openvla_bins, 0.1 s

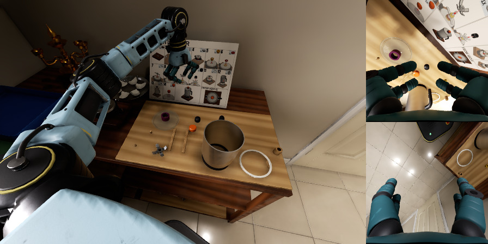R 420 79 124, 1 66 75, -48 -66 58, 112, tips 19 -66 131, 19 66 131, -19 66 131, -19 -66 131. L -1 -176 623, 11 68 73, 83 -47 30, 32, tips 19 24 109, 19 -24 109, -19 -24 109, -19 24 109. Base. Head 33 49. Camera 526, 0 -66 -75

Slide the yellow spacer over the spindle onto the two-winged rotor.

128 128 128 128 128 128 255 128 128 128 128 128 128 128 128 128 128 128 128 149 133 121 130 134 140 73 128 128 128 128 128 128 128 128 128 128 128 128 128 128 128 128 128
